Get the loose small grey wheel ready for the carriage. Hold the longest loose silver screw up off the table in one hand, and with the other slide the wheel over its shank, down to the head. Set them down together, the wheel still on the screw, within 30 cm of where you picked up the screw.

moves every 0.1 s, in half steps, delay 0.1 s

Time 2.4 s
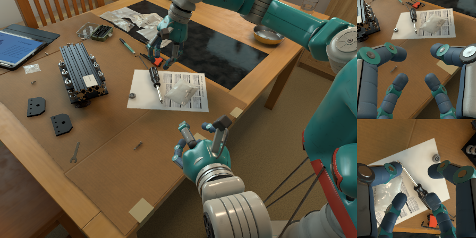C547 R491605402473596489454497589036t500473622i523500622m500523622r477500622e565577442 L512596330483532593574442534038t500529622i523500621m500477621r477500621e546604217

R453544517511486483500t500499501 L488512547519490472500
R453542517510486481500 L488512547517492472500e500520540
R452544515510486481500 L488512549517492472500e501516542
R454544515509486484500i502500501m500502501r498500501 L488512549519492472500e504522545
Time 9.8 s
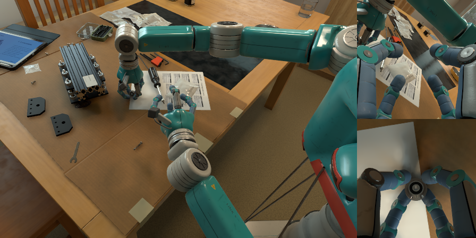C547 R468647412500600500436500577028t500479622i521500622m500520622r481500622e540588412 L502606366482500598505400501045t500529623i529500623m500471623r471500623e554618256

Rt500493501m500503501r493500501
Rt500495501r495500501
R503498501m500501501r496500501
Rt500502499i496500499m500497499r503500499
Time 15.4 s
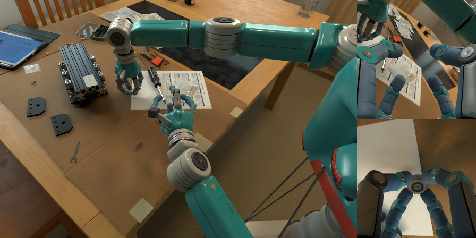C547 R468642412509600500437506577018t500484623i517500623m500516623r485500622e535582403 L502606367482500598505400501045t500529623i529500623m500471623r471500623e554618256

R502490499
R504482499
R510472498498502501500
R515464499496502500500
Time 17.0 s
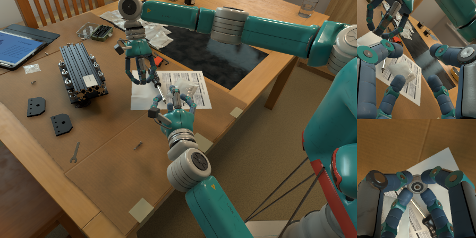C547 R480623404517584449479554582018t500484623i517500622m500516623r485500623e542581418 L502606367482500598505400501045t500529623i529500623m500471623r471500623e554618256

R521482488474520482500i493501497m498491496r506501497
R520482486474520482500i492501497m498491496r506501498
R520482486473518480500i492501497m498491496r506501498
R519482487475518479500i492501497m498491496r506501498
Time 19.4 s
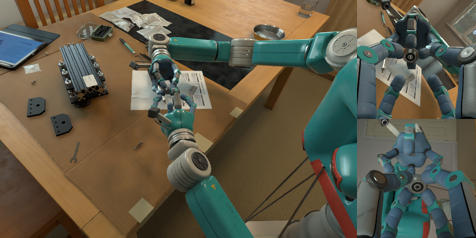C547 R499609378518500402566574512018t500484623i517500623m500516623r485500623e562609429 L502606367482500598505400501045t500529623i529500623m500471623r471500623e554618256

Ri493501497m498491496r507501497
Ri493501497m498491495r507501496
Ri493501497m498490495r507501497 Lt500499500i499500500m500501500r501500500
R505492496i493501497m497491496r507501497 Lt500498499i496500499m500504499r504500499
R507488489i493501497m497491496r507501497 Lt500500501i500500501m500500501r500500501
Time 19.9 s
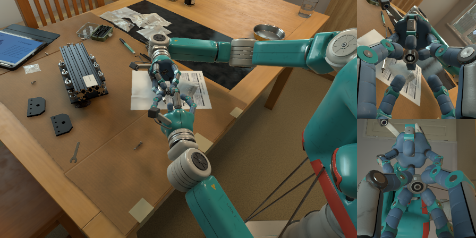C547 R499609377518500402566574512018t500484623i517500623m500516623r485500623e563609429 L502606367482500598505400501044t500529623i529500623m500471623r471500623e554618256

R508486482i493501497m497491496r507501497 Lt500497500i495500499m500505499r505500499
R511486477i493501497m497491496r507501497 Lt500501501i500500501m500500501r500500501
R509490478i493501497m497491496r507501497 Lt500496499i495500499m500505499r505500499
R506494481i493501497m497491496r507501497e502512493 Lt500499500i501500500m500499500r499500500
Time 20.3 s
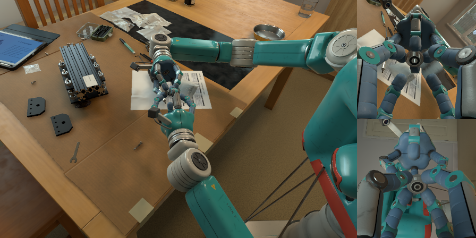C547 R501607373518500402566574512018t500484623i517500623m500516623r485500623e564610429 L502606367482500598505400501040t500528623i526500623m500474623r474500623e554618256

R503496484i493501497m497491496r507501497 Lt500499500
R504496488i493501497m497491496r507501497
Ri493501497m497491496r507501497
Ri493502497m497491496r507501497
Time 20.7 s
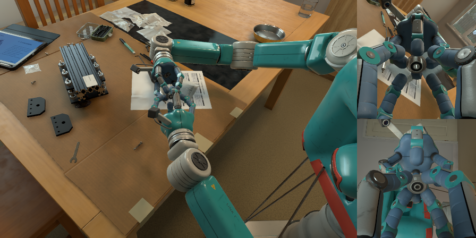C547 R502607370518500402566574512018t500484623i517500623m500516623r485500623e564612428 L502606366482500598505400501039t500526623i527500623m500473623r473500623e554618256

Ri493502497m497491496r507501497
Ri493502497m497491496r507501497
R502498499i493502497m497491496r507501497 Lt500499500i499500500m500501500r501500500
Ri493502497m497491496r507501497 Lt500495500i496500500m500504500r504500500
Ri493502497m497491496r507501497 L501496502
Ri493502497m497491496r507501497 Lt500495500i496500500m500504500r504500500
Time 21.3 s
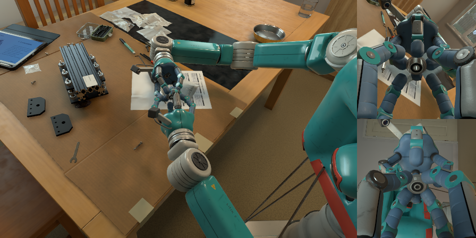C547 R502607370518500402566574512018t500484623i517500623m500516623r485500623e564612428 L502606367482500598505400501034t500523623i525500623m500475623r475500623e554618256

Ri493502497m497491496r507501497 Lt500495500i496500500m500504500r504500500
Ri493502497m497491496r507501497 Lt500495500i496500500m500504500r504500500
Ri493502497m497491496r507501497 Lt500495500i496500500m500504500r504500500
Ri493502497m497491496r507501497 Lt500495500i496500500m500504500r504500500
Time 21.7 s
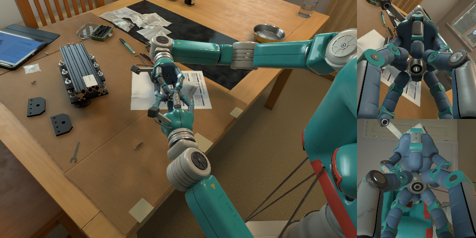C547 R502607370518500402566574512018t500484623i517500623m500516623r485500623e564612428 L502606367482500598505400501024t500517623i521500623m500479623r479500623e554618256

Ri493502497m497491496r507501497 Lt500495500i496500500m500504500r504500500
Ri493502497m497491496r507501497 Lt500495500i496500500m500504500r504500500
Ri493502497m497491496r507501497 Lt500499500i496500500m500499500r505500500
Ri493502497m497491496r507501497 Li496500500r499500500
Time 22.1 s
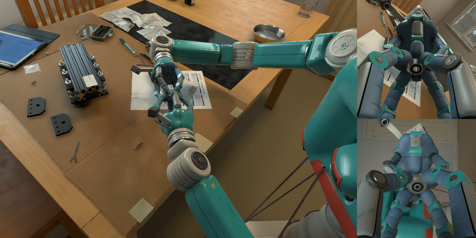C547 R502607370518500402566574512018t500484623i517500623m500516623r485500623e564612428 L502606367482500598505400501019t500514624i516500623m500481624r482500624e554618256

Ri493502497m497491496r507501497 Lt500501499i495500500m500500499
Ri493502497m497491496r507501497 Li495500500r499500499
Ri493502497m497491496r507501497 Lt500497499i498500499m500503499r504500499
Ri493502497m497491496r507501497 L503498501t500493497i493500496m500508497r510500496
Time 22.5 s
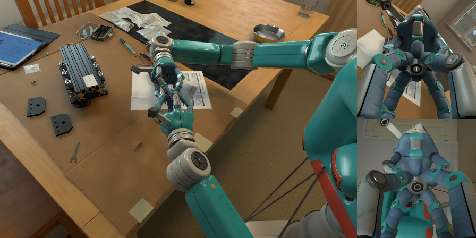C547 R502607370518500402566574512018t500484623i517500623m500516623r485500623e564612428 L502606367482500598505400501020t500515623i513500624m500481623r481500623e554618256

Ri493502497m497491496r507501497 Lt500491496i490500494m500511496r513500495
Ri493502497m497491496r506501497
Ri493502497m497491496r506501498 Li491500495m500508496
Rt500503498i496501498m498494497r504501498
Rt500501500i499500500m500499500r501500500
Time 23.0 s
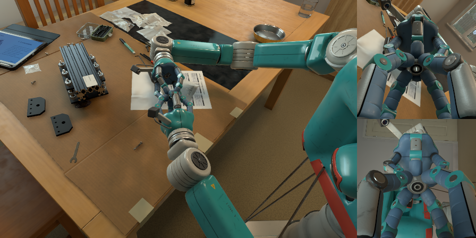C547 R502607370518500402566574512018t500484623i517500623m500516623r485500623e564612428 L502606367482500598505400501015t500512622i512500622m500483622r484500623e554618256

Rt500499500i501500500m500501500r499500500 Li492500496
Rt500497500i502500500m500502500r498500500
Rt500496500i503500500m500503500r496500500
Rt500494500i505500500m500505500r494500500
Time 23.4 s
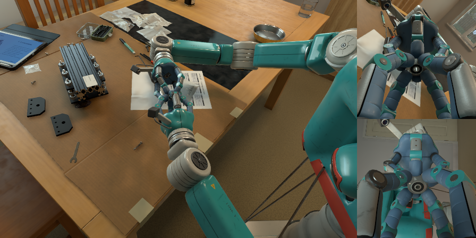C547 R502607370518500402566574512022t500482623i519500623m500519623r483500623e564612428 L502606367482500598505400501015t500512622i512500622m500483622r484500623e554618256

Rt500487500i514500500m500515500r485500500
Rt500484500i516500500m500518499r482500500
Rt500487500m500514500
Rt500492500i508500500
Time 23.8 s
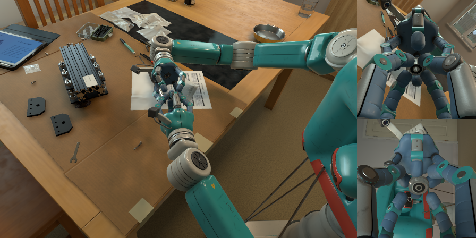C547 R502607370518500402566574512054t500466623i533500623m500534623r467500623e564612428 L502606367482500598505400501015t500512622i512500622m500483622r484500623e554618256

hold
hold
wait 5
R501496504
R501496508 Li493500497m501509497
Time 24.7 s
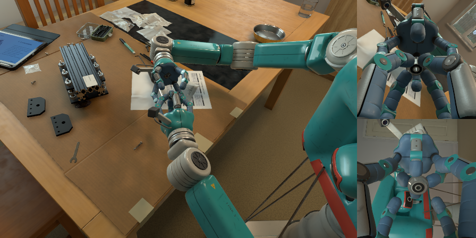C547 R502607370518500402566574512060t500463623i536500623m500537623r463500623e564612428 L502606367482500598505400501015t500512622i512500622m500483622r484500623e554618256

R498496518
R497498527 L501498497t500494497m501509496
R495498538 L503502490503498503500
R494496547 L502508478506498504500
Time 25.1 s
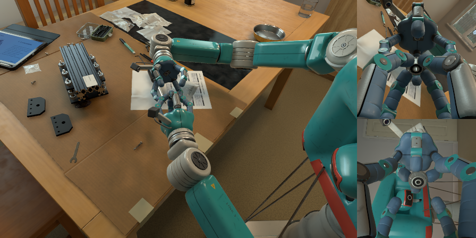C547 R501607375518500402566574512060t500463623i536500623m500537623r463500623e563610429 L502606366482499598505400500015t500512622i513500623m500483622r484500623e555619256

R492496552 L503516463510498505500m501509496r511499495
R492498554 L505524449517498506500m501509496r511499495
R493498550 L506532436522498507500m501509496r511499495
R496496540 L507534431522498509500i493499496m502509496r511499495
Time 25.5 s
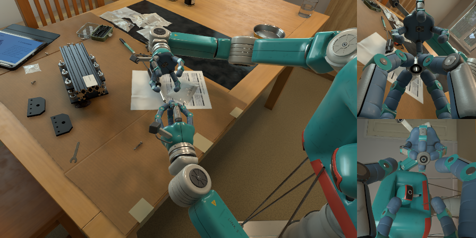C547 R499607386518500402566574512060t500463623i536500623m500537623r463500623e561606429 L502611358480489597509401491015t500512622i513500623m500483622r484500623e563630252

R497496527 L507530438520498508500i493499496m502509496r511499495
R499498515 L505522449517498506500m502509496r511499495
R500498506 L504514464513498506500i493499497m502509496r511499495
L502510478508498504500i493499497m502509496r511499495
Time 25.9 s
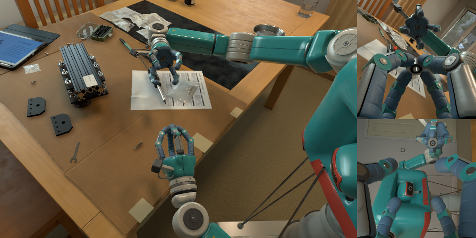C547 R498607391518500402566574512060t500463623i536500623m500537623r463500623e559604429 L503617345480475595514404477015t500512622i513500622m500483622r484500623e572637251

L503504490i493499497m502509496r511499495
Li493499497m502509496r511499495
Li493499497m502509496r511499495
Li493499497m502509496r511499495
Ri501500500m500501500r499500500 Lm502509496r511499495
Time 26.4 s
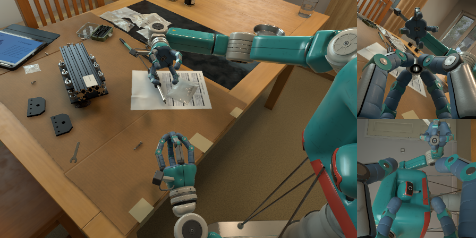C547 R498607391518500402566574512060t500463623i537500623m500537623r463500623e559604429 L503618343479473594515404475015t500512622i513500623m500483622r484500623e574638251

Rt500493502i510500501m500507502r491500501 Lm502509496r511499495
Rt500483503i531500501m500519503r472500502 Li492499496m502509495r511499495
Rt500473502i546500494m500529501r449500491 Li492499496m502509495r511499495
Rt500470498i544500489m500529498r451500485 Li492499496m502509495r511499495
Rt500480497i533500485m500520497r471500487 Lm502509496r511499495
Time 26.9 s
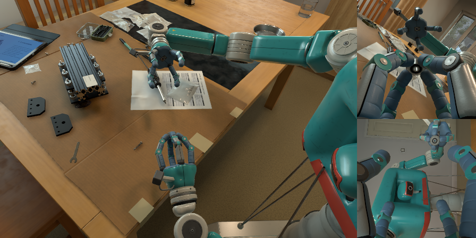C547 R498607391518500402566574512101t500443626i570500624m500558626r428500623e559604429 L503618343479473594515404476015t500512622i513500623m500483622r484500623e573638251

Rr489500493 Li493499496m502509496r511499495
Rt500497499r492500494 Li492499496m502509496r511499495
Ri505500496 Li493499497m502509496r511499495
Rt500506500m500495499 Li493499497m502509496r511499495
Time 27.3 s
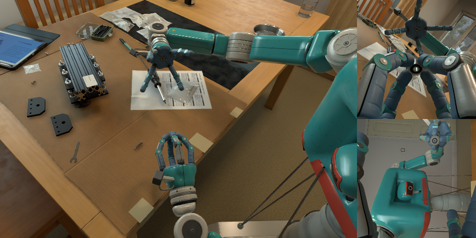C547 R498607391518500402566574512126t500428623i594500611m500572623r406500611e559604429 L503618343479473594515404476015t500512622i513500622m500483622r484500623e573638251

R501498497503500497500t500513500m500489500 Li493499497m502509496r511499495
R498500494510500492500m500489500 Li492499496m502509496r511499495
R497502491515500488500t500510500m500489500 Li492499496m503509496r511499495
R495504487520502486500t500506500m500489500 Li492499496m503509496r511499495
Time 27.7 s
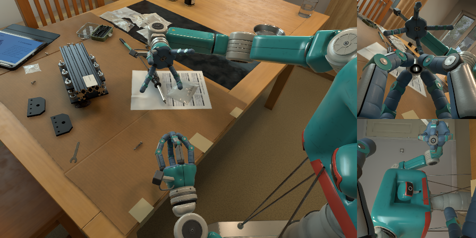C547 R497607391518504402569571515108t500440623i596500609m500561624r404500609e559603429 L503618343479473594515404476015t500512622i513500623m500483622r484500623e573638251

R493506486527504481500t500505500m500489500 Li492499497m503509496r510499495
R491508482530504478500t500505500m500489500 Li492499497m503510496r510499495
R491508480530506478500t500506500m500489500 Li492499497m503510496r510499495
R491508482530508478500t500507500m500489497 Li492499496m503510496r510499495
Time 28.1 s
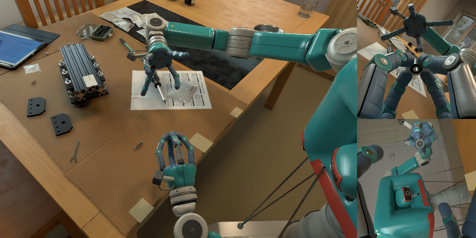C547 R495610387517521404578556526089t500446623i596500609m500549624r404500609e558599430 L503618343479473594515404476015t500512622i513500623m500483622r484500623e573638251

R491506482530508478500t500508500m500489493 Li492499496m503510496r510499495
R491506480530508478500t500508500m500488490 Lt501495498i492499496m503510496r510499495
R491508480531510480500t500507497m500488490 Lt501495498i492499496m503510495r510499495
R491508482531512480500t500508495m500489493 Li492499496m503510495r510499495
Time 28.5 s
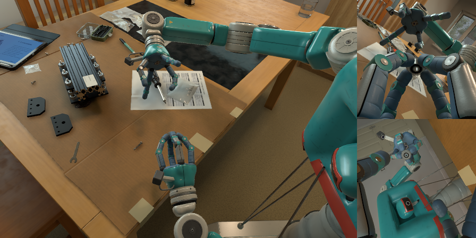C547 R493613383517539410588536532065t500456623i596500609m500535616r404500609e556595431 L503618343479473594515404475015t500512623i512500623m500483622r484500623e573638251

R491508482529514481500t500510492m500491497 Lt501494497i492499496m503510495r510499495
R491508480530514483500t500512490m500497499 Lt501494497i492499496m503509495r510499495
R491508480530516483500t500511492m500497500 Lt501494497i492499496m503509496r510499495
R491508480530518483500t500508496m500498500 Lt501494497i492499496m503509496r510499495
